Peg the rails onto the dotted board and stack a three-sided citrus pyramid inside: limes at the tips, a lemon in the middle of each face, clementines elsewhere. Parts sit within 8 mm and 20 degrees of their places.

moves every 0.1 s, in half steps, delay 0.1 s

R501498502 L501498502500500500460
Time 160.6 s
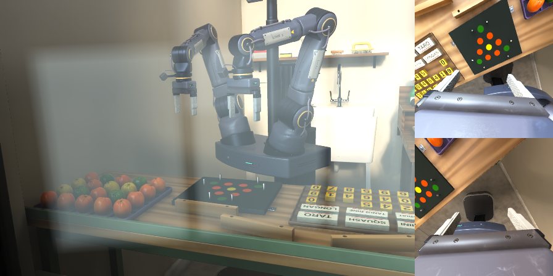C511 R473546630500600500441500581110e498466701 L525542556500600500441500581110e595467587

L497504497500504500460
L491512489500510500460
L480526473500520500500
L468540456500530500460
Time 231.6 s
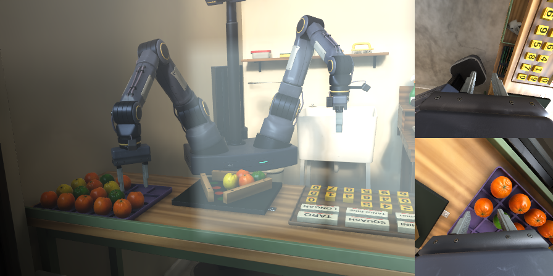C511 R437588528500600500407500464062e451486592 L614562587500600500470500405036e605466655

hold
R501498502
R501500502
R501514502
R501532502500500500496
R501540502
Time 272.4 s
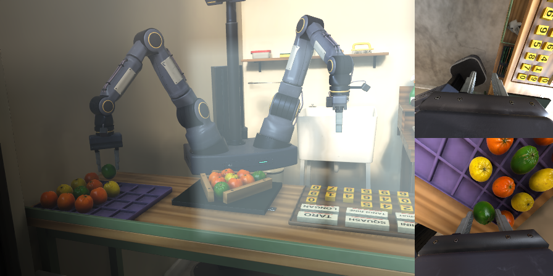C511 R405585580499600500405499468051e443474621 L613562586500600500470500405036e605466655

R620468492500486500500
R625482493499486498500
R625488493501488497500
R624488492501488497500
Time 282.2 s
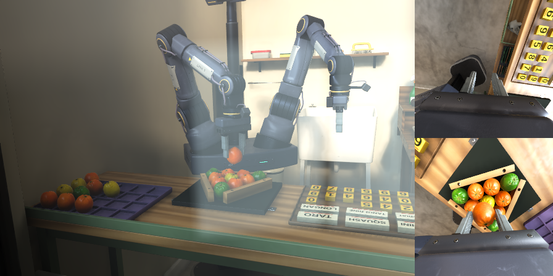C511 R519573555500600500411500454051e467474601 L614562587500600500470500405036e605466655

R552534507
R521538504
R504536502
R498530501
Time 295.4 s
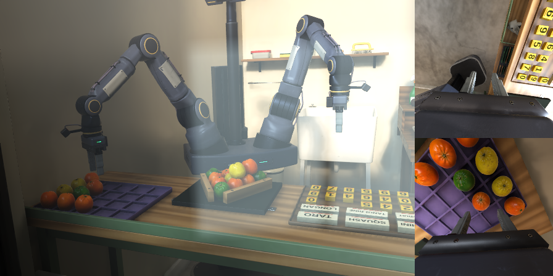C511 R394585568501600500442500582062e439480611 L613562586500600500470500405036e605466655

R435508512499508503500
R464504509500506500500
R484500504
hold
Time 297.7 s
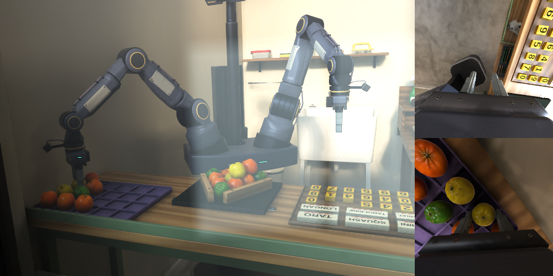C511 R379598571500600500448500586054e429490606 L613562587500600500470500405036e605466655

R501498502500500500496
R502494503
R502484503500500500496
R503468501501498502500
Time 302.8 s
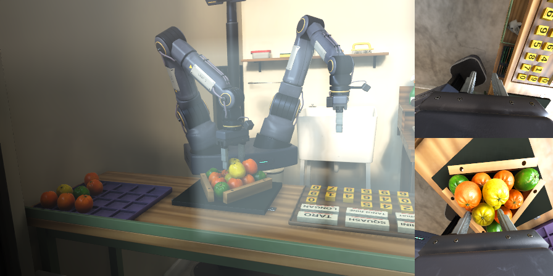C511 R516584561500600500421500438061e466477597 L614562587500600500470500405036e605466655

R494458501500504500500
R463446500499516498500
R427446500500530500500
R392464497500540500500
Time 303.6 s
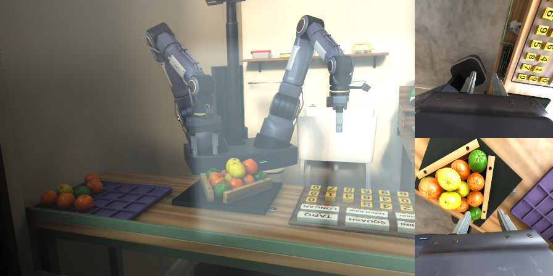C511 R489572560500600500404500471061e455471616 L614562587500600500470500405036e605466655

R364512495500552500500
R368516495501552502500
R366516495501552502500
R366518495498552501500
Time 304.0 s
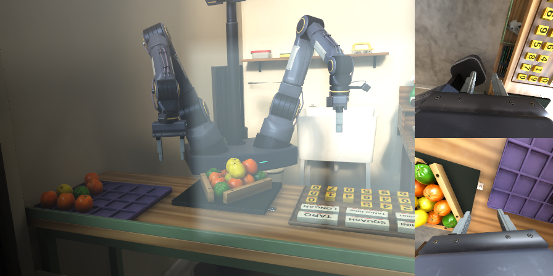C511 R461575558501600500400501509061e451470621 L614562587500600500470500405036e605466655

R364518495498552501500
R364518495501552502500
R366518496501552502500
R365518496498554501500
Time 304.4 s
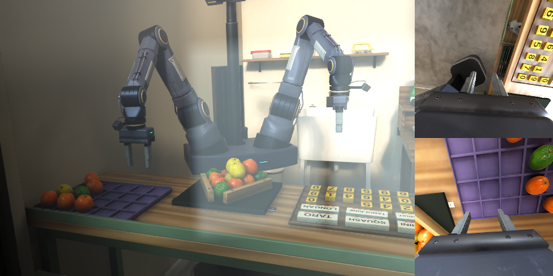C511 R433579557500600500410500544061e447473618 L614562587500600500470500405036e605466655

R366518496498552501500
R368518495500552500500e458542462
R366518496500552500500e451550459
R371518495498550501500e452554460
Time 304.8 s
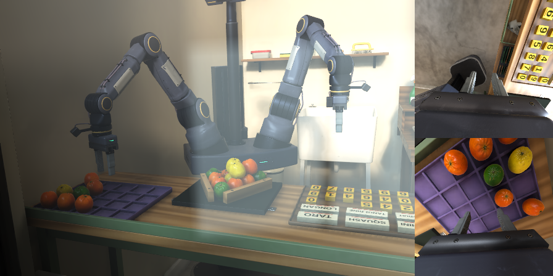C511 R405583556501600500433500574061e440480610 L614562587500600500470500405036e605466655

R378516496499548503500e453558462
R397514497501540502500
R420508497500532500500
R451504498498520501500
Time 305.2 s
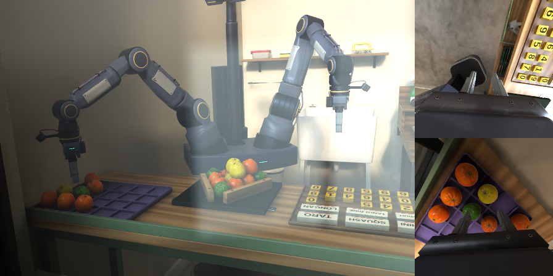C511 R379587555500600500462500593061e430492602 L613562586500600500470500405036e605466655

R473502501499512503500
hold
R498498501
hold
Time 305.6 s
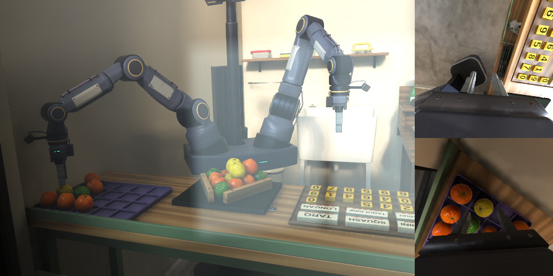C511 R372588554500600500472500596061e427497600 L613562587500600500470500405036e605466655

hold
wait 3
R505496501
hold
hold
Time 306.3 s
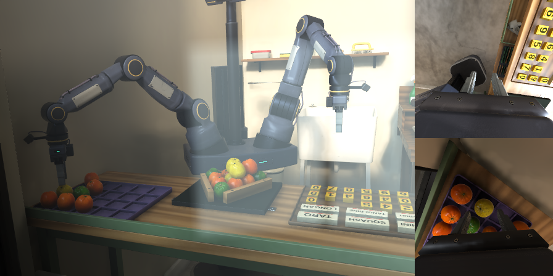C511 R372588554500600500472500596061e427497600 L613562586500600500470500405036e605466655

hold
R501510502
R502524503
R502536503
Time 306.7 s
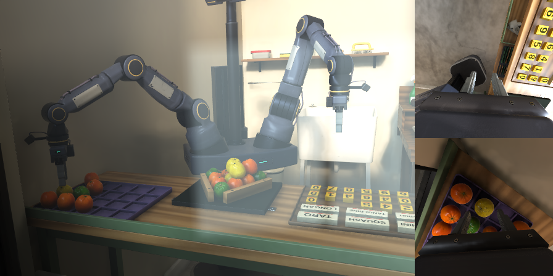C511 R372589554500600500472500596061e427497600 L613562587500600500470500405036e605466655

R503536501500500500496
R503532501
R502526503
R500514504
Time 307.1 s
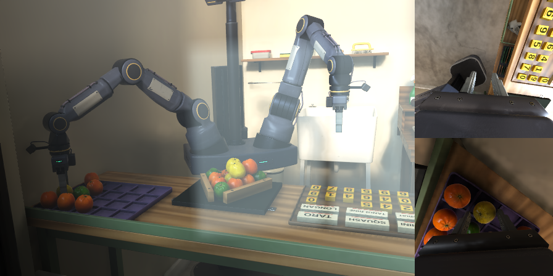C511 R373597554500600500472500596061e426500598 L613562586500600500470500405036e605466655

hold
R503498501500500500496
hold
R501498502498500501496
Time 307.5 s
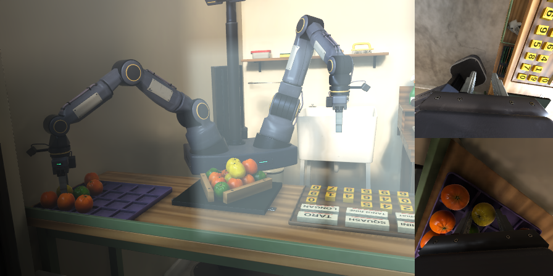C511 R372598554500600500472500596054e425501598 L613562587500600500470500405036e605466655

hold
hold
R501496502500500500496
hold
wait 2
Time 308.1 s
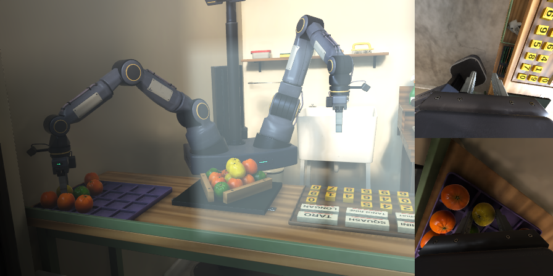C511 R372598554500600500472500596052e425501598 L613562586500600500470500405036e605466655

R501482502500500500496
R503464501
R514438501
R531420503500502500500
R568424503500504500500
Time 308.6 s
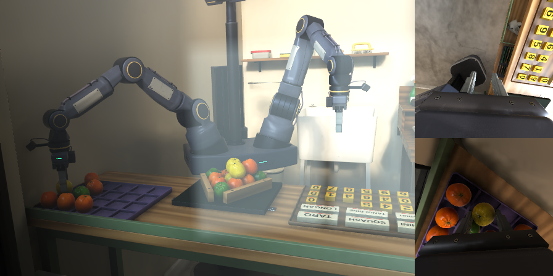C511 R373592554500600500472500596051e427497599 L613562586500600500470500405036e605466655

R602436502500506500500
R625458501
R633470500499504498500
R634478502501504497500
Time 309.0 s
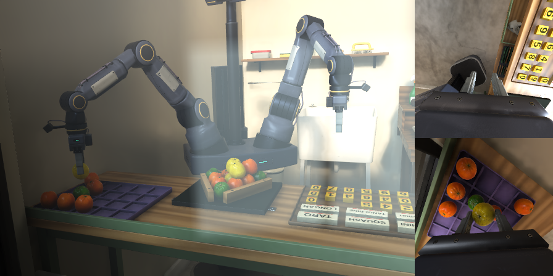C511 R392579554499600500475500597051e438483606 L613562587500600500470500405036e605466655

R634478502501504497500
R636478501500504500500
R638478500500504500500
R634478502500504500500
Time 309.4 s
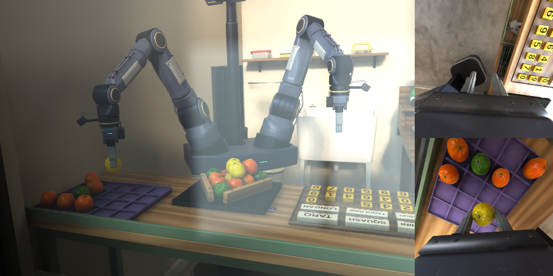C511 R419575554500600500478500597051e448474614 L613562586500600500470500405036e605466655

R634478502
R636478501499504498500
R633480500501504497500
R633482500502504499500
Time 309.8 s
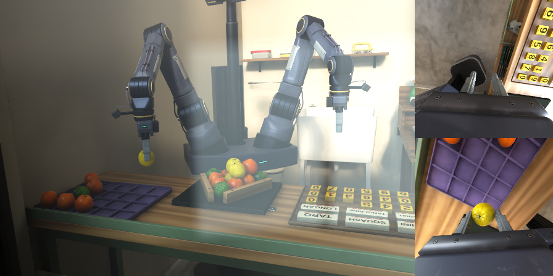C511 R447571554500600499480501598051e453470620 L614562587500600500470500405036e605466655

R636486501500504500500
R634490502500504500500
R632494501499504498500
R631500499499504498500e528506461
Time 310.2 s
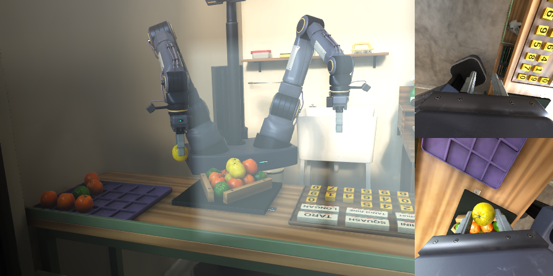C511 R475568553499600500483500599051e457469618 L614562587500600500470500405036e605466655

R626510500499504498500
R599528501502504499500
R573546502
R536554503499502498500
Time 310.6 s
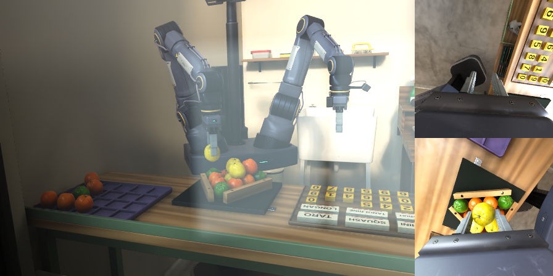C511 R500571553499600500485500599051e465471609 L614562587500600500470500405036e605466655

R513552502
R501542502
R498532501
R498516501
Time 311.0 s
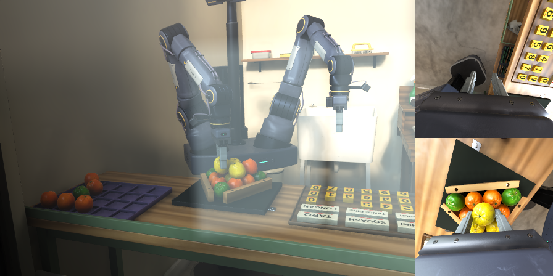C511 R506581553500600500486500599051e469473602 L614562587500600500470500405036e605466655

R498504501
hold
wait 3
R497500502
hold
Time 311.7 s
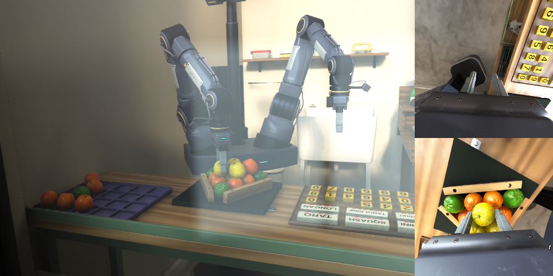C511 R505583553500600500486500599051e470474601 L614562587500600500470500405036e605466655

hold
hold
R499498503500500500511
hold
hold
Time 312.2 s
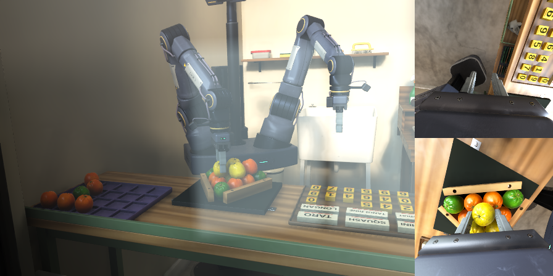C511 R505584553500600500486500599053e470474601 L614562587500600500470500405036e605466655

hold
R498488501
R498472501
R485454497500498500500
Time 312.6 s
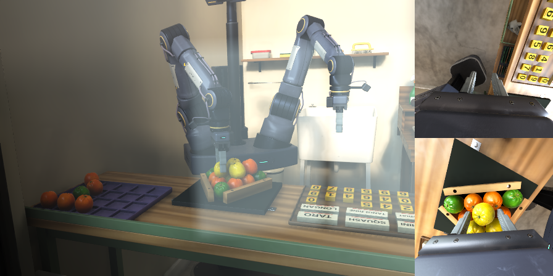C511 R505582553500600500486500599062e469474601 L614562586500600500470500405036e605466655

R456442491500494500500
R420452481500492500500
R393474473500490500500
R378494471500488500500
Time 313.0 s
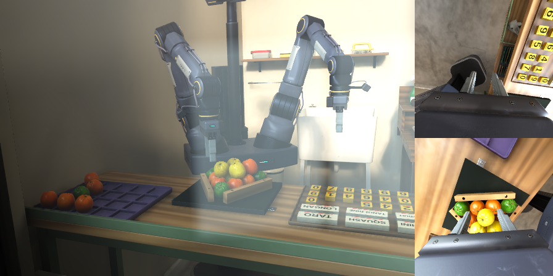C511 R494572550500600500482500598062e464471608 L614562587500600500470500405036e605466655

R372502469500486500500
R375506470500486500500
R377512469498486501500
R378518468499486503500
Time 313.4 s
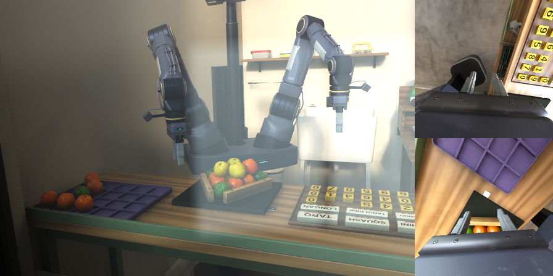C511 R468573543501600500473500596062e457473609 L614562587500600500470500405036e605466655

R377520469501486502500
R379522470500486500500
R375524470498486501500e461536467
R379526470498486501500e457542465
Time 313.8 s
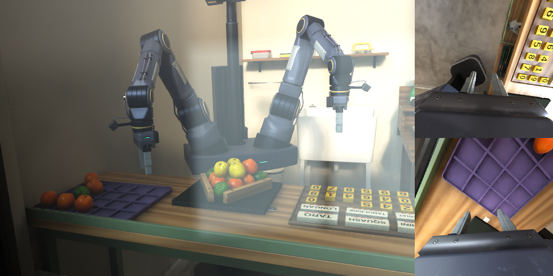C511 R442578536501600500463500593062e451477604 L614562586500600500470500405036e605466655

R380526471498486501500
R382524470498488501500
R382524470500488500500
R390522473500488500500
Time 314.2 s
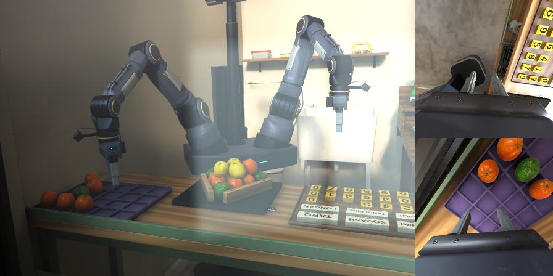C511 R417583530500600500455500589062e442487597 L614562587500600500470500405036e605466655

R407520477498488501500
R431512484499492503500
R460506490499496503500
R481502495
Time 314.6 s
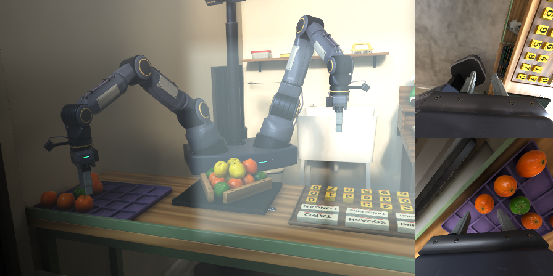C511 R399587525500600500449500586062e435499590 L613562586500600500470500405036e605466655

hold
hold
hold
hold
hold
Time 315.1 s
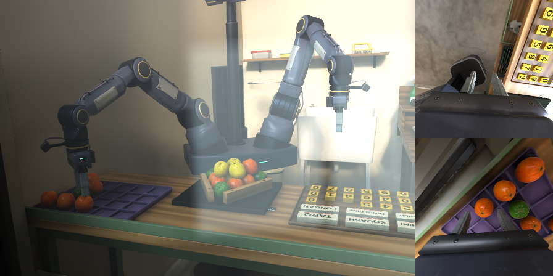C511 R398588525500600500448500586062e434501589 L613562586500600500470500405036e605466655

R503496501
hold
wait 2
R502510503
R502524503
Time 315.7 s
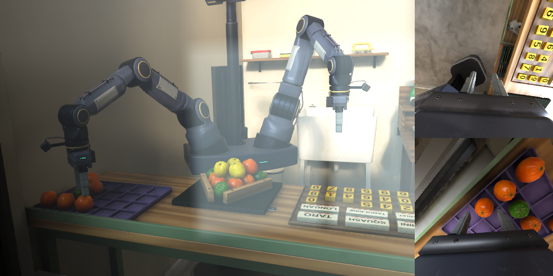C511 R398588525500600500448500586062e434501589 L613562586500600500470500405036e605466655

R502536503
R501536502500498500496
R501534502
R501528502
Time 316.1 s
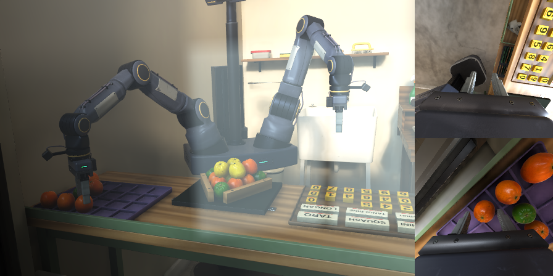C511 R398595525500600500448500585062e433503588 L613562586500600500470500405036e605466655

R501516502
hold
R500498504500500500496
hold
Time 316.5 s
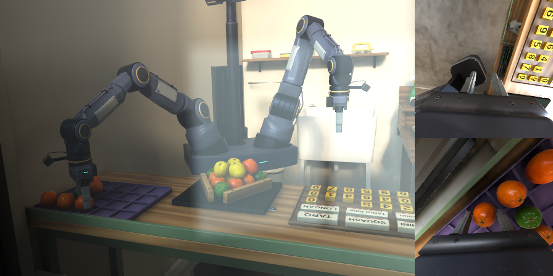C511 R398598525500600500448500585054e433505587 L613562586500600500470500405036e605466655

R501496502500500500496
hold
R501498502500500500496
hold
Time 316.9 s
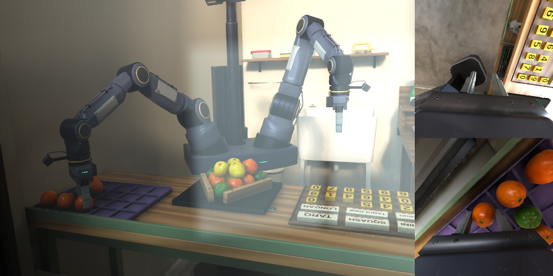C511 R398598525500600500448500585052e433505587 L613562586500600500470500405036e605466655

R501498502500500500496
R501496502
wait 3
R501484502
R504468502
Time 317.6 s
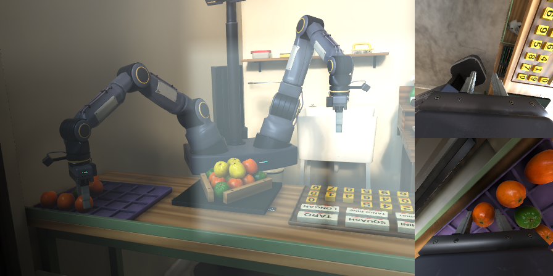C511 R398598525500600500448500585052e432505587 L613562586500600500470500405036e605466655

R514444504498494501500
R528430505500488500500
R562426508500482500500
R594438516500480500500
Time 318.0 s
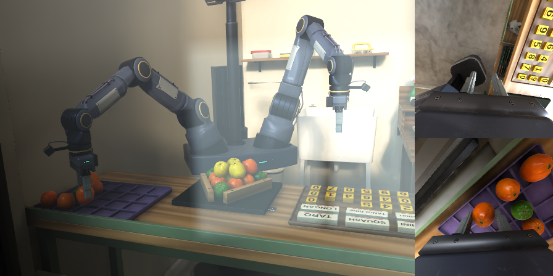C511 R400588525500600500444500583052e435499589 L613562586500600500470500405036e605466655

R617450519500480500500
R621462519500482500500e533448534
R625470518502482499500
R623472518501482497500
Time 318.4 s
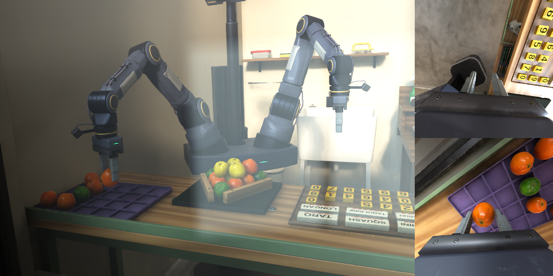C511 R423578528499600500433500574052e443486597 L614562587500600500470500405036e605466655

R624470519499480498500
R624470519500480500500
R625472518500480500500
R623474518502482499500
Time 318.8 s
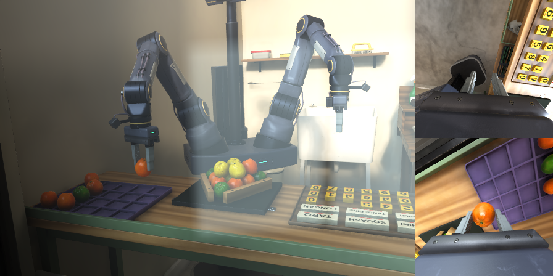C511 R448572532500600500423500564052e450479602 L614562587500600500470500405036e605466655

R628478519500482500500
R626482520500480500500
R626488520499480498500
R625494518501480497500
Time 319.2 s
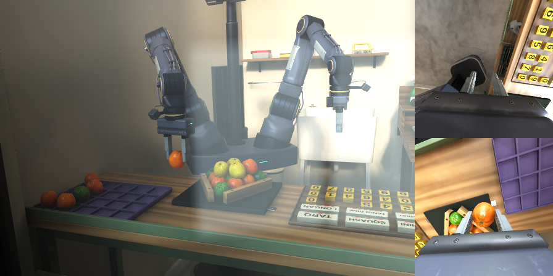C511 R474568535499600500415500553052e456476604 L614562587500600500470500405036e605466655

R624504519500480500500
R614516518500482500500
R586532513500488500500
R555546508499492498500e521520465
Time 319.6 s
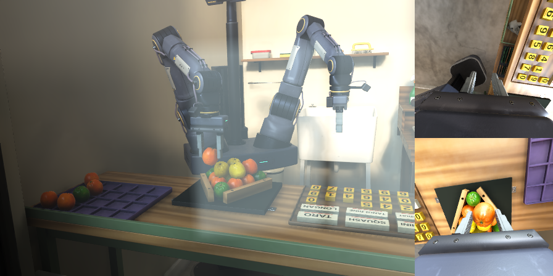C511 R500569539500600500409500541052e464476599 L614562587500600500470500405036e605466655

R528552505
R509548504
R502540503500500500500
R499530503
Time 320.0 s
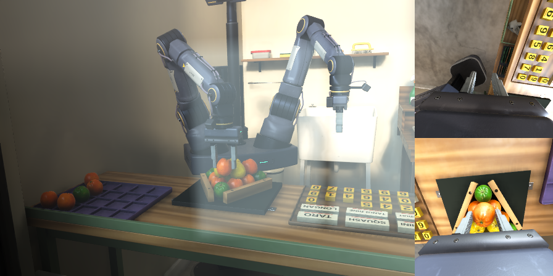C511 R507579540500600500407500538052e467479593 L614562587500600500470500405036e605467655

R498516501
hold
hold
hold
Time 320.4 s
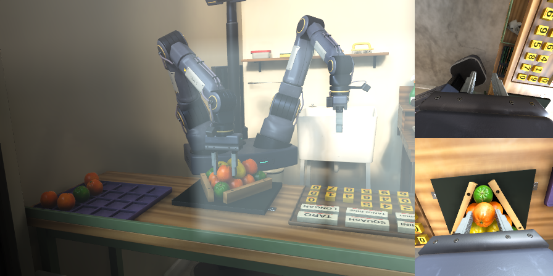C511 R507584540500600500407500538052e468481591 L614562587500600500470500405036e605466655

hold
hold
R497498502
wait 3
R499500503500500500510
hold
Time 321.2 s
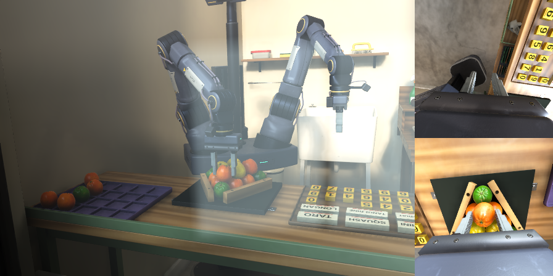C511 R507584540500600500407500538052e468480591 L614562587500600500470500405036e605466655

hold
hold
R499494503
R499478503
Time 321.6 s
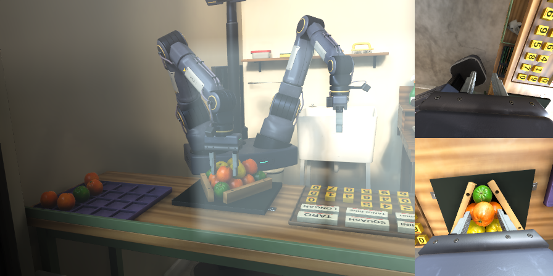C511 R507584540500600500407500538062e468481591 L614562587500600500470500405036e605466655

R495460503
R466446508500498500500
R433446515500496500500
R398462523500494500500
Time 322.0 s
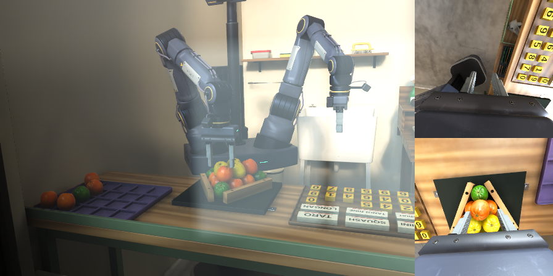C511 R503575541500600500407500537062e466478596 L614562586500600500470500405036e605466655

R378486528500492500500
R369500529500492500500
R372506529500492500500
R372510529500494500500
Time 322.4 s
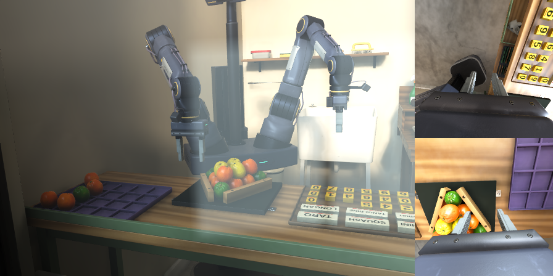C511 R478573546500600499405500532062e456474608 L614562587500600500470500405036e605467655

R372514529500494500500
R372520529501492502500
R374522530501492502500
R372524529500492500500
